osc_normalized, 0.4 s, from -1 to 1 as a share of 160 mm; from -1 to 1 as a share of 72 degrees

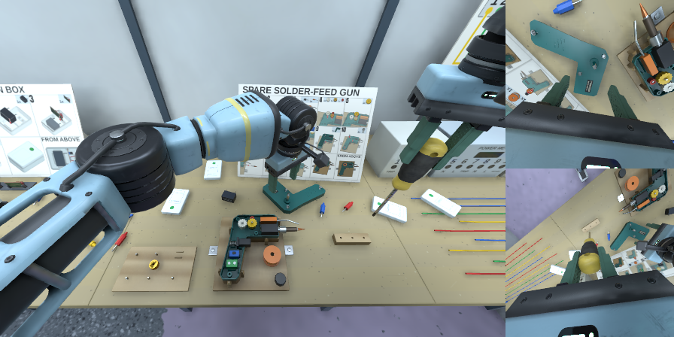R 420 -263 302, -1 1 -100, 34 94 0, 31. L 564 -89 80, 0 0 -100, -60 80 0, 72. Base. Head 0 45. Camera 201 0 496, 71 0 -71, 0 -100 0

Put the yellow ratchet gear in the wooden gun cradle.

[0.000, 0.000, 0.000, 0.000, 0.000, 0.000, 0.99, -0.138, 0.102, 0.143, 0.005, 0.003, -0.310, -0.09, 0.000, 0.000, 0.000, 0.000, 0.000]
